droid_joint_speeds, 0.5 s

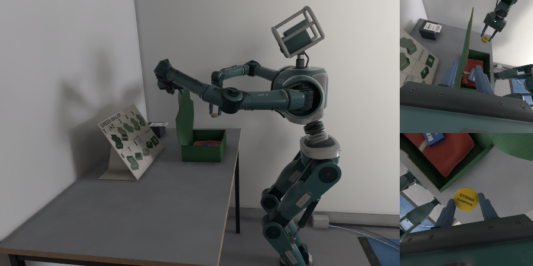R joints 106 50 -103 106 101 -76 -9, 466 -187 171, 9 16 -98, 89 -45 1, 49. L joints 92 28 -56 45 119 -96 -63, 598 149 359, -2 -82 -57, -100 3 0, 36. Torso joints 359. Base. Camera 232 1535 600, 18 -94 -30, -98 -17 -5

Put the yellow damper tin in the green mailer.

[-0.19, -0.63, 0.01, -0.35, -0.04, 0.15, -0.02, 0.63, 0.00, 0.00, 0.00, 0.01, 0.00, 0.00, 0.01, 0.67, 0.001, 0.000, 0.000, 0.000]
